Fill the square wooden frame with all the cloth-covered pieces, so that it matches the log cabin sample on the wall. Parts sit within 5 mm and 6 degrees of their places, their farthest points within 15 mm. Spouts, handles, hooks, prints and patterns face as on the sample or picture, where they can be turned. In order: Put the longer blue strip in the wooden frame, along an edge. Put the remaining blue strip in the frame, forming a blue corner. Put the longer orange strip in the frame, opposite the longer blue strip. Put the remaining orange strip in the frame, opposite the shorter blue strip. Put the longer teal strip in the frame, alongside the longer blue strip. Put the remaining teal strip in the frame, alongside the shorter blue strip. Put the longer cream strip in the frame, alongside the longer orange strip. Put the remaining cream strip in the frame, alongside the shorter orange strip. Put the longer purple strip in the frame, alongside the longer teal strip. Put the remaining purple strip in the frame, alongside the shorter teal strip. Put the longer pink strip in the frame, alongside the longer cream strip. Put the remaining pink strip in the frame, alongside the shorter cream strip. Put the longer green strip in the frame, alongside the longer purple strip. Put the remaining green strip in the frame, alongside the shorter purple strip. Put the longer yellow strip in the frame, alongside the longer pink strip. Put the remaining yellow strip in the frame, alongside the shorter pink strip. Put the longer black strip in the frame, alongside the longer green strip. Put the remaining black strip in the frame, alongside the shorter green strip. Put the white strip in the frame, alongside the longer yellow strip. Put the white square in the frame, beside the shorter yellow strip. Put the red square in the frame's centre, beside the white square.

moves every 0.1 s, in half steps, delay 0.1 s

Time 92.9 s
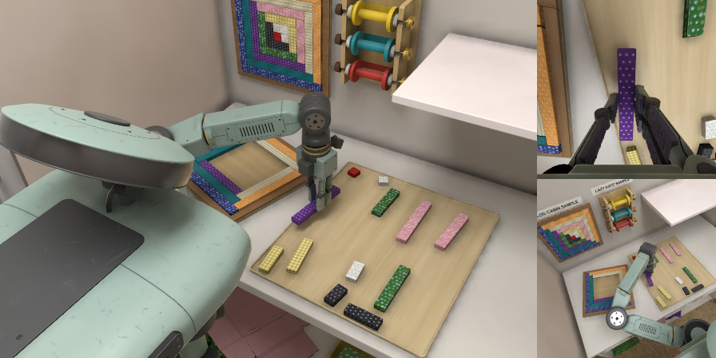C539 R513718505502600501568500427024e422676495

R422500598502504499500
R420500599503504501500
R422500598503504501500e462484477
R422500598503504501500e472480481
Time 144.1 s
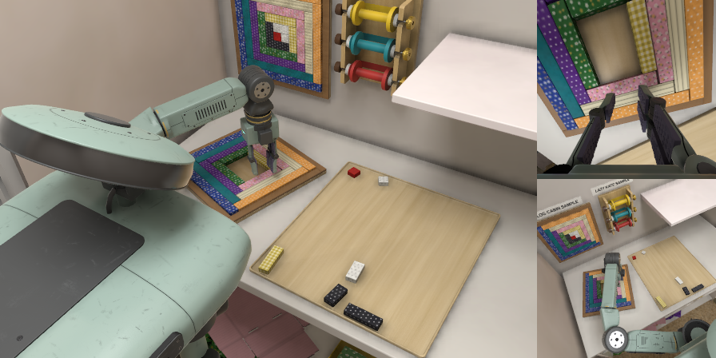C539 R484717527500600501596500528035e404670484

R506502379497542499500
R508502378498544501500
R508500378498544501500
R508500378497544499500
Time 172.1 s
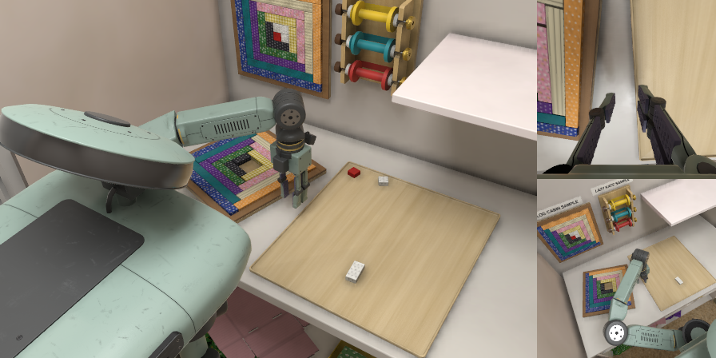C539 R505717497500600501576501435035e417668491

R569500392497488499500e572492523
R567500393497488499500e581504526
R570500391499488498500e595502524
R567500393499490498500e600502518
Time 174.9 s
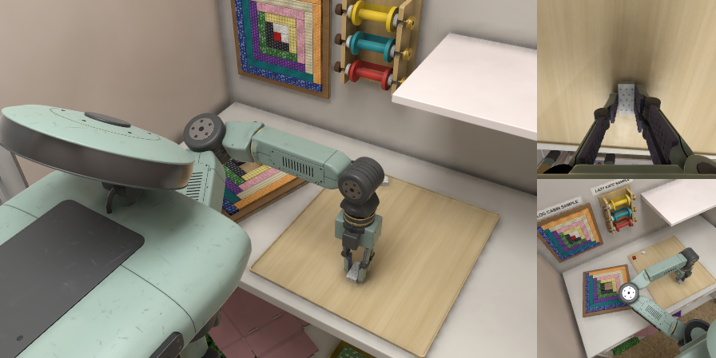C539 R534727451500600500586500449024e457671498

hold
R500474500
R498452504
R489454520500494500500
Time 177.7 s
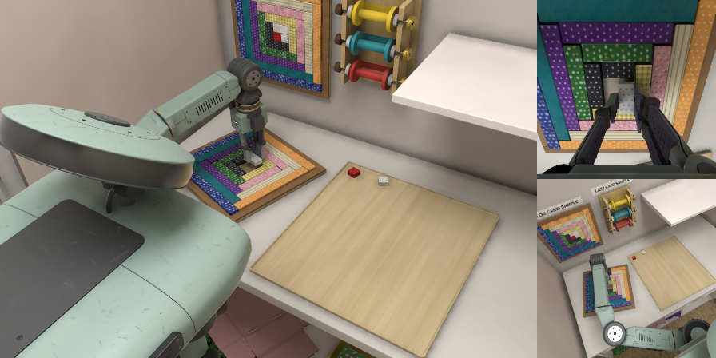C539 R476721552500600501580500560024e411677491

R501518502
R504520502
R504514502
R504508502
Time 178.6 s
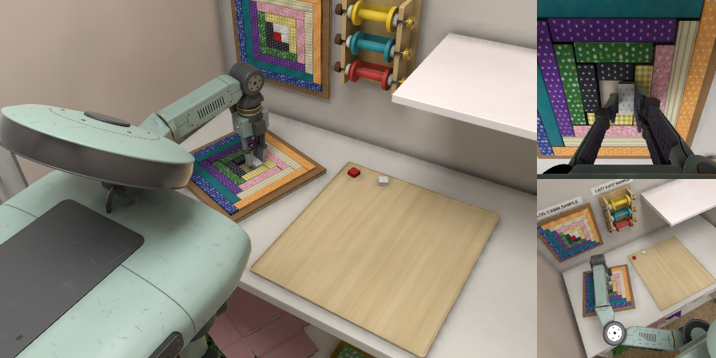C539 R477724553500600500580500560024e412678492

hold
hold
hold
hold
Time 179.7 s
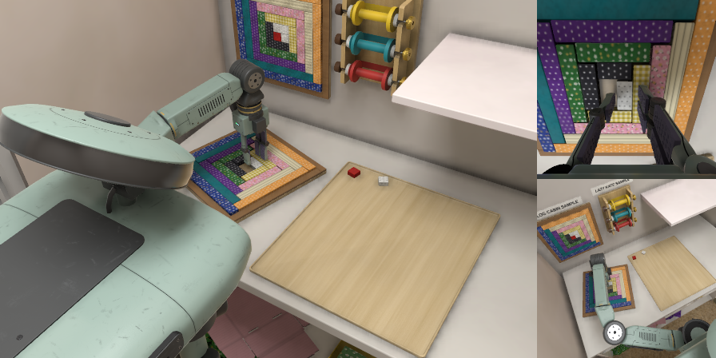C539 R478721553500600500580500560035e413677492

R576482476500520500500
R602488471500526500500
R618494467500530500500e577502527
R623498463500532500500
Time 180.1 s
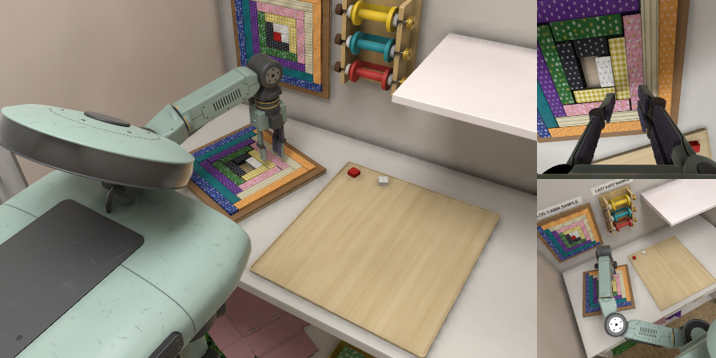C539 R495717548500600500588500547035e426675496

R626500461500532500500
R625500462500532500500
R626500464500532500500
R624500465501532497500
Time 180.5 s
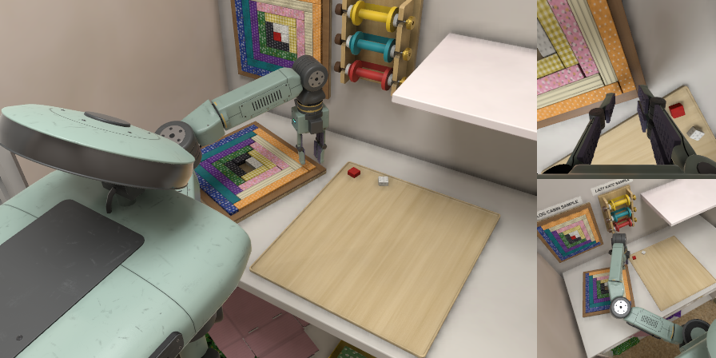C539 R522717540499600500597501524035e446675500

R627504463501532497500
R625510462502532499500
R613518466500528500500
R600520469502526499500
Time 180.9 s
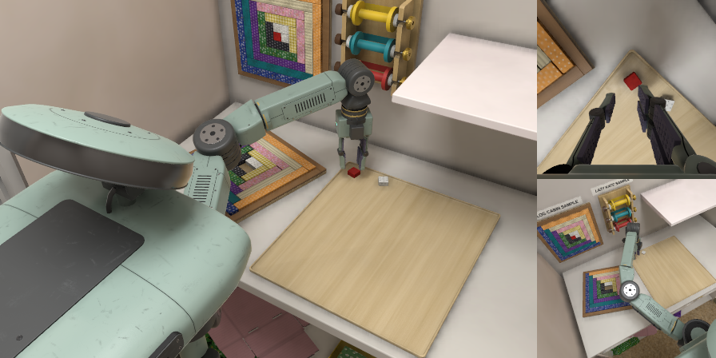C539 R548719532500600500600500501035e469676498

R576514479502520499500
R549506486502512499500
R523500494
R507500500499502498500
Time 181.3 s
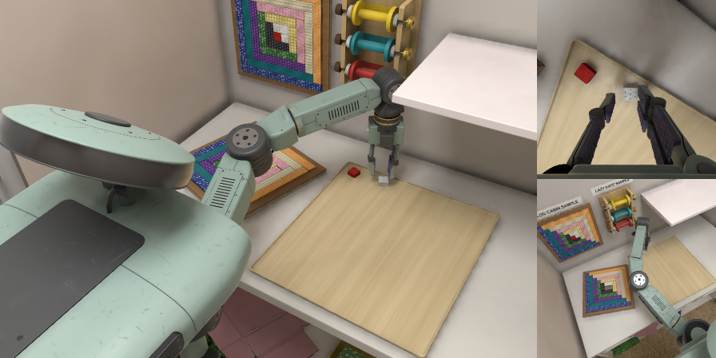C539 R562721527500600500599500489035e480678495

hold
hold
R500514500502502499500
R498526501
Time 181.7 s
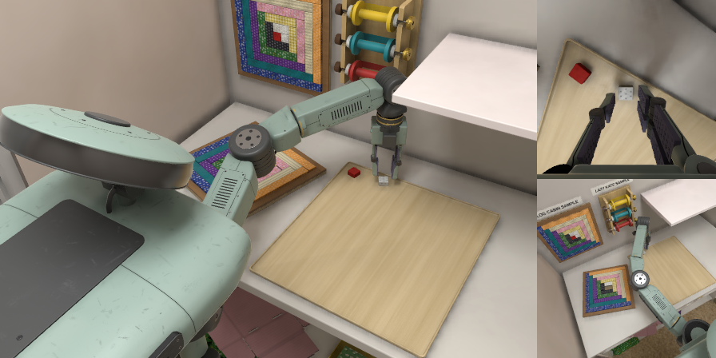C539 R563722528500600500599500488035e480678496

R497528502500502500500
R498522501
R500512500
hold
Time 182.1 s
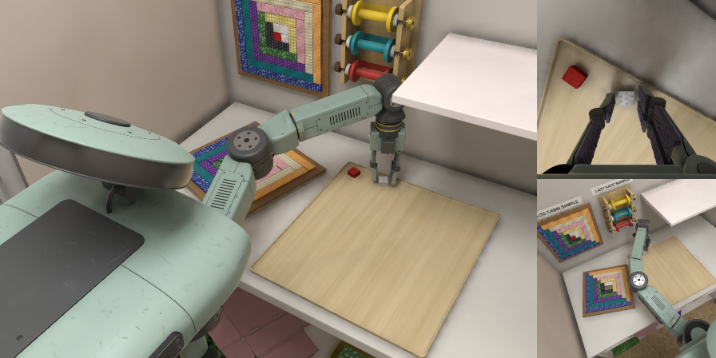C539 R562726528500600500599500487035e479680497

hold
R500500500500500500479
hold
hold
hold
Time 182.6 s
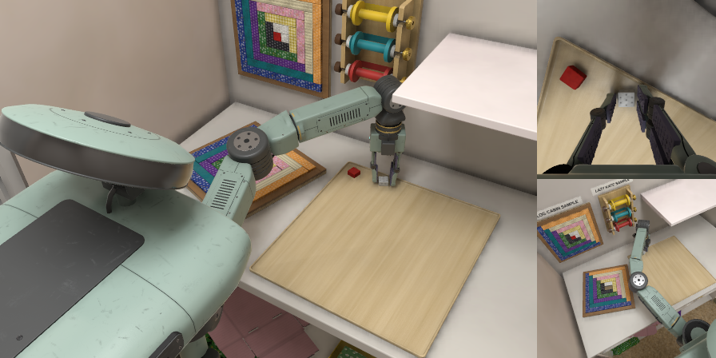C539 R562727528500600500599500487026e479680497

hold
hold
hold
hold
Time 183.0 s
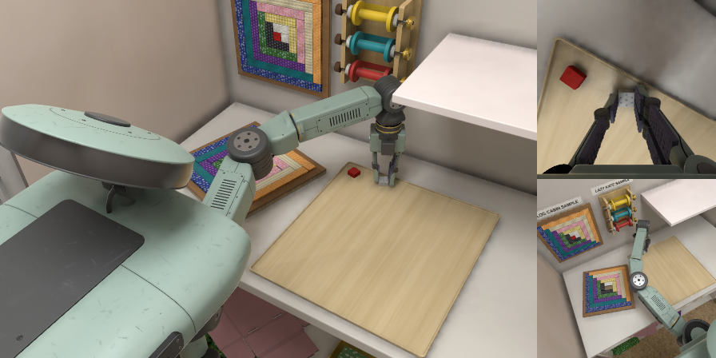C539 R562727528500600500599500487024e479680497

hold
hold
R500478500
R496460501500498500500
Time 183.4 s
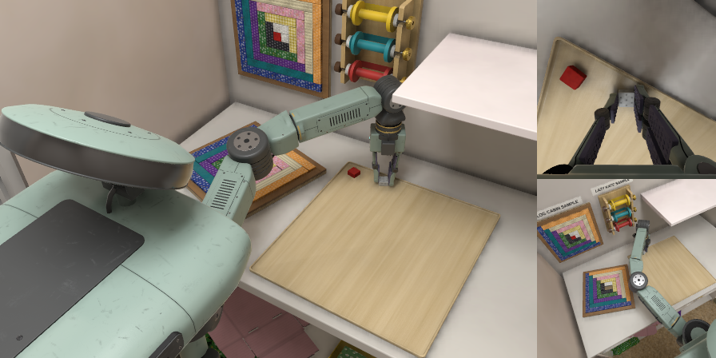C539 R562725528500600500599500487024e479680496

R479464505500494500500
R454484510500488500500
R419488517500480500500
R396480521500474500500
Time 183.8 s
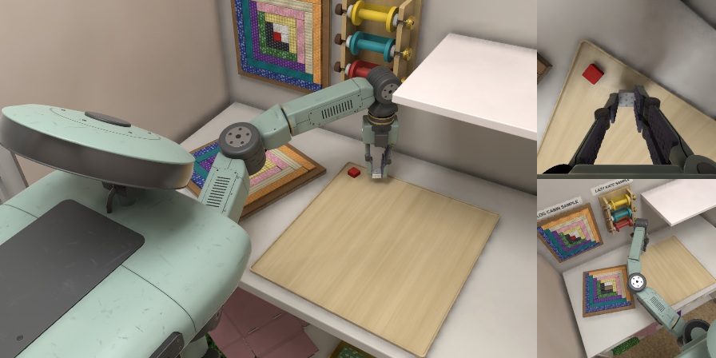C539 R553720530501600501600499495024e470677498

R376480525498470501500e385492514
R372490526498468501500e386500508
R367498526498466501500
R369500525498468501500
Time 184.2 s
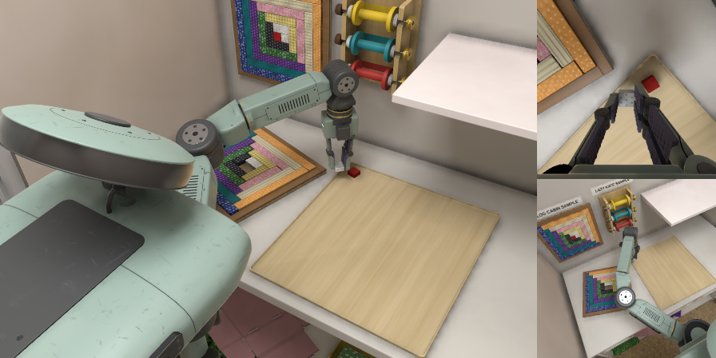C539 R523717536501600501598499521024e445675500

R366500527498466501500
R368502528498466501500
R366502527498466501500
R369502525498468501500
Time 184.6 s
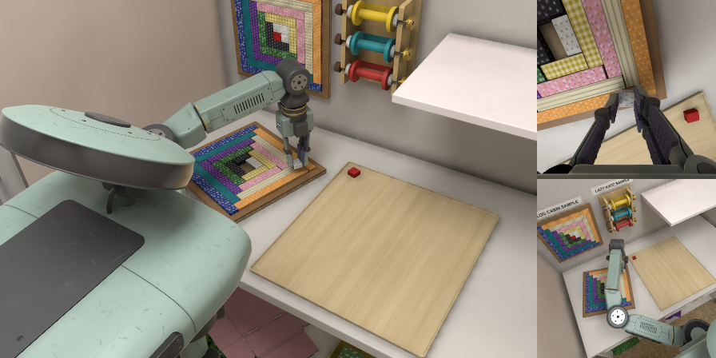C539 R498717541501600501591499542024e422675495

R379504523498470501500
R393510521498474501500
R424514516498480501500
R449516511501488502500
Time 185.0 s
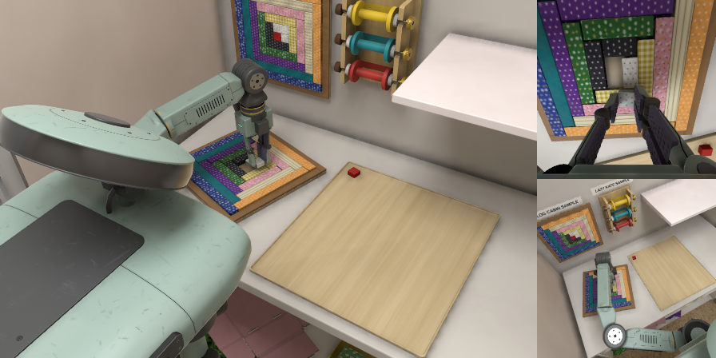C539 R476719545501600500581500558024e408676489

R476510504501494502500
R494504502
R501500502
hold
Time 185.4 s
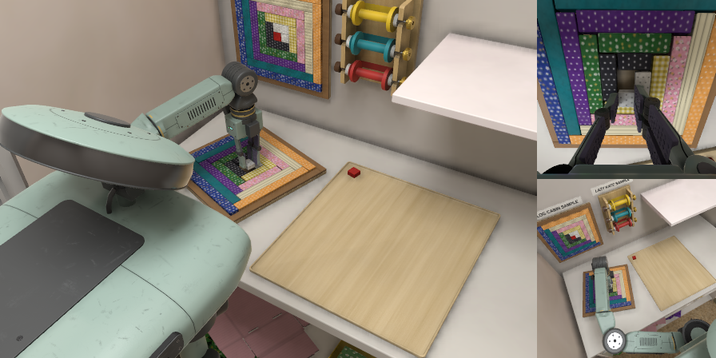C539 R473721546500600500580500561024e406677488

R500502500
R500510500
R500518500
R500518500
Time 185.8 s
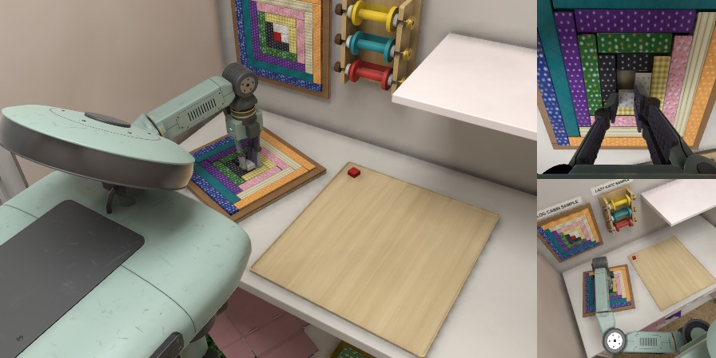C539 R473723546500600500580500560024e405677488

R501514497e498514504
R502508496
R504502495
hold
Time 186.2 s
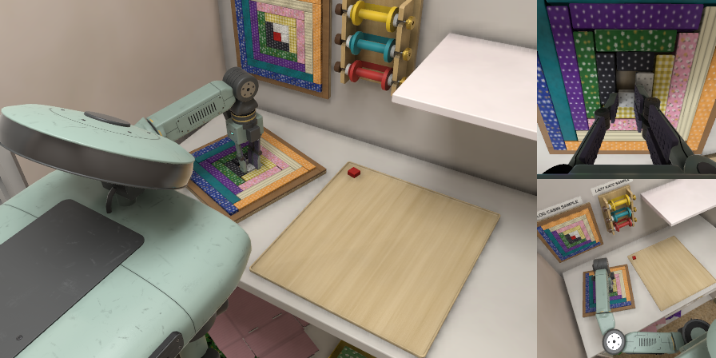C539 R473724545500600500580500561024e405679489

hold
R502502499
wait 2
R502502499500500500511
hold
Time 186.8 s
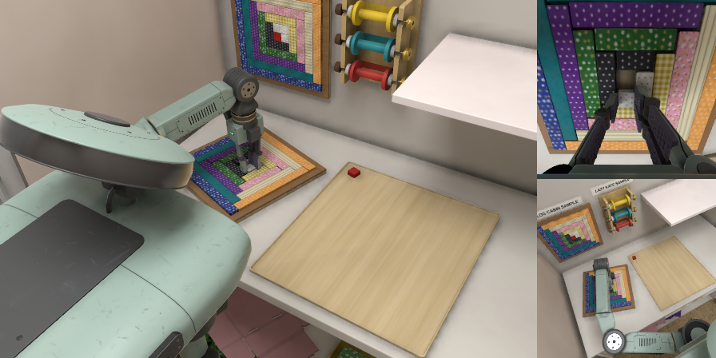C539 R474724545500600500580500560024e405679489

hold
hold
hold
hold
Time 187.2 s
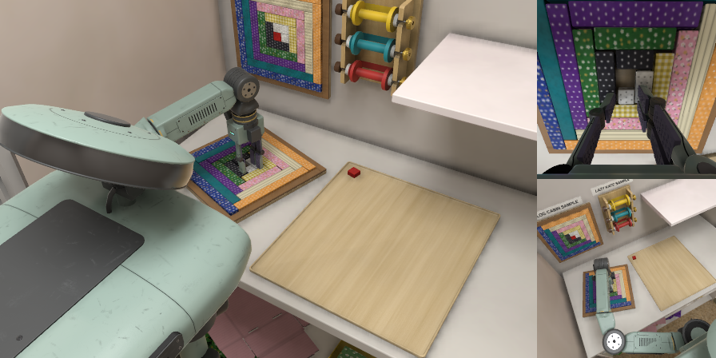C539 R474724545500600501580500560035e405679489

hold
R500490500
R502478499
R520470498500498500500
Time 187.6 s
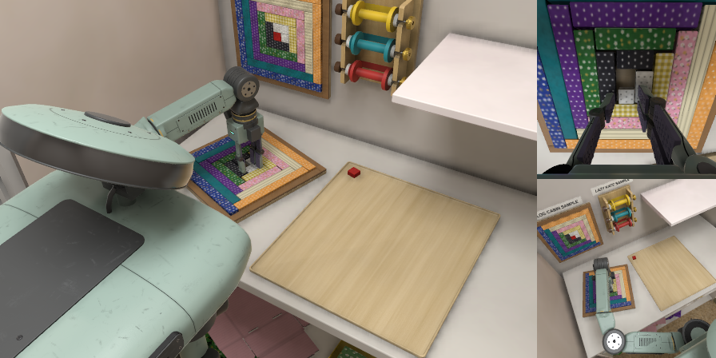C539 R474722545500600500580500560035e405678488

R544474496
R574482495500496500500
R598488490500494500500
R614494489500492500500
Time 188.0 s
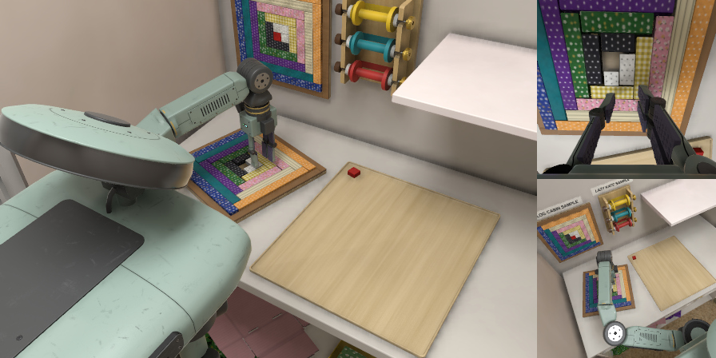C539 R488718544500600500578500563035e416675493

R621498489500492500500
R621500489500492500500
R623500488502492499500
R624498489502492499500
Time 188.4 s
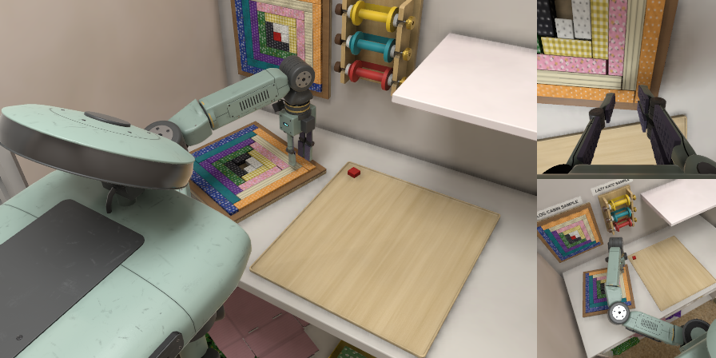C539 R517717541500600500573500568035e437673498

R622500491502492499500
R614506489502494499500
R600512489502494499500
R571516494
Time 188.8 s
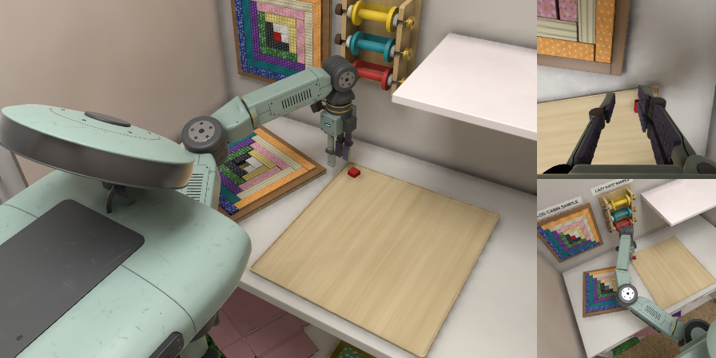C539 R540719539499600500570500571035e459674499

R547520497501496497500
R522514500
hold
hold
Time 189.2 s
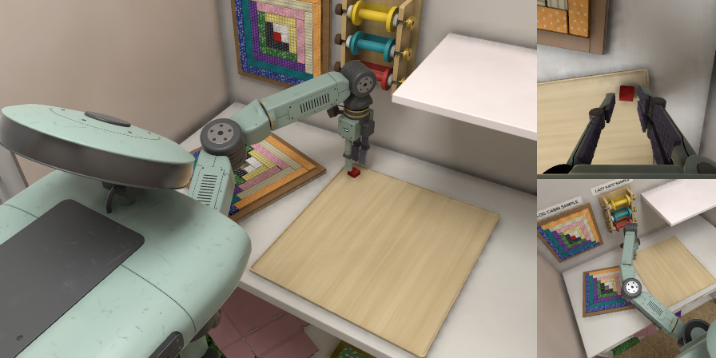C539 R544721539500600500569500572035e464675499

hold
hold
R502512499500510500500
R503524501500518500500
